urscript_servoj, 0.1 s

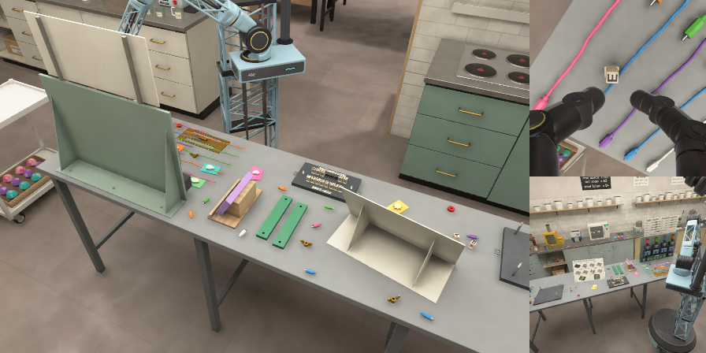R joints 88 46 -17 103 29 36 -117, -41 -654 95, 9 -1 -100, 99 -13 9, 26, tips 0 -26 176, 30 124 157, 0 23 178, -30 125 157. Torso joints 632. Base. Camera 1905 -542 1192, -71 23 -66, 31 95 -1
servoj([1.5436, 0.7990, -0.2892, 1.8029, 0.5132, 0.6321, -2.0505])
rq_move(211)
set_thumb([0.000, -0.026, 0.176])
set_index([0.030, 0.124, 0.157])
set_middle([0.000, 0.023, 0.178])
set_ring([-0.030, 0.125, 0.157])
set_torso([0.632])
set_base([0.000, 0.000, 0.0000])

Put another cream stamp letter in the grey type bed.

servoj([1.5506, 0.8111, -0.2801, 1.8014, 0.5143, 0.6211, -2.0614])
rq_move(213)
set_index([0.030, 0.124, 0.158])
set_base([0.000, 0.000, -0.0001])
